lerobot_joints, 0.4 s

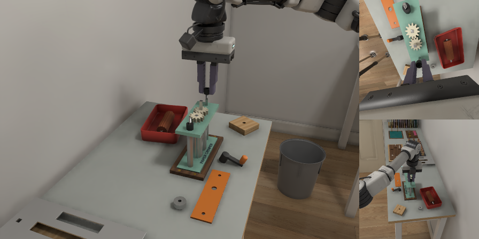R joints 36 108 -82 94 -71 97 -39, 741 119 157, 0 0 -100, 99 16 0, 15. Torso joints 532. Base. Camera 449 726 451, 46 -74 -49, -86 -51 -2
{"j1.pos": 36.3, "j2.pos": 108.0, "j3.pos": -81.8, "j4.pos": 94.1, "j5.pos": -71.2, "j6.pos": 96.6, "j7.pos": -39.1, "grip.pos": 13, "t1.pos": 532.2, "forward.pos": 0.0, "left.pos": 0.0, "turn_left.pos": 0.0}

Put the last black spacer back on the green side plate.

{"j1.pos": 36.4, "j2.pos": 107.2, "j3.pos": -82.5, "j4.pos": 94.8, "j5.pos": -72.0, "j6.pos": 95.7, "j7.pos": -38.9, "grip.pos": 0, "t1.pos": 532.1, "forward.pos": 0.0, "left.pos": -0.1, "turn_left.pos": 0.0}
